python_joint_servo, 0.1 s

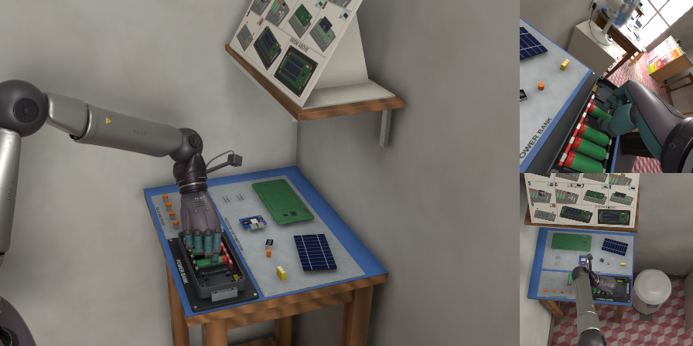R joints -26 32 -25 87 -24 79 119, 523 -51 39, 0 -4 -100, -31 -95 3, 12, tips 15 28 124, 15 66 125, 7 43 73, -10 40 64, -21 39 58. Torso joints 486. Base. Camera -9 -928 771, 53 71 -47, 80 -60 0
arm.servo_j([-0.445, 0.556, -0.430, 1.521, -0.421, 1.374, 2.076])
arm.gripper.move(0.012)
arm.move_thumb(0.015, 0.028, 0.124)
arm.move_index(0.015, 0.066, 0.125)
arm.move_middle(0.007, 0.043, 0.073)
arm.move_ring(-0.010, 0.040, 0.064)
arm.move_little(-0.021, 0.039, 0.058)
torso.move(0.486)
base.move(0.000, 0.000, 0.000)

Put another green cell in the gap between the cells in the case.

arm.servo_j([-0.448, 0.537, -0.435, 1.504, -0.424, 1.405, 2.059])
arm.move_middle(0.007, 0.044, 0.074)
arm.move_ring(-0.010, 0.040, 0.065)
arm.move_little(-0.021, 0.039, 0.060)
